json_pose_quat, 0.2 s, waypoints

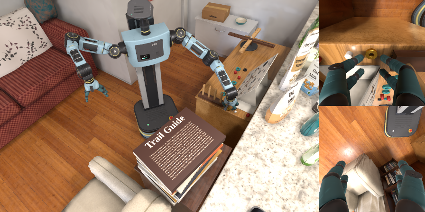R 322 -427 991, 0 0 -100, 0 100 0, 112, tips 19 -66 131, 19 66 131, -19 66 131, -19 -66 131. L 504 481 710, -20 26 -94, -80 -60 0, 35, tips 19 25 131, 19 -26 131, -19 -26 131, -19 26 131. Base. Camera 1341 -227 1972, -62 13 -77, 29 95 -8
{"right": {"position": [0.322, -0.427, 0.991], "rotation": [0.001, 0.000, -1.000, 0.000], "gripper": 0.112, "thumb": [0.019, -0.066, 0.131], "index": [0.019, 0.066, 0.131], "middle": [-0.019, 0.066, 0.131], "ring": [-0.019, -0.066, 0.131]}, "left": {"position": [0.504, 0.481, 0.710], "rotation": [0.075, -0.882, 0.440, 0.150], "gripper": 0.035, "thumb": [0.019, 0.025, 0.131], "index": [0.019, -0.026, 0.131], "middle": [-0.019, -0.026, 0.131], "ring": [-0.019, 0.026, 0.131]}, "base": [0.000, 0.000, 0.000]}

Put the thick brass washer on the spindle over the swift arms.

{"left": {"rotation": [0.074, -0.883, 0.440, 0.150], "gripper": 0.025, "thumb": [0.019, 0.020, 0.131], "index": [0.019, -0.021, 0.131], "middle": [-0.019, -0.020, 0.131], "ring": [-0.019, 0.021, 0.131]}}
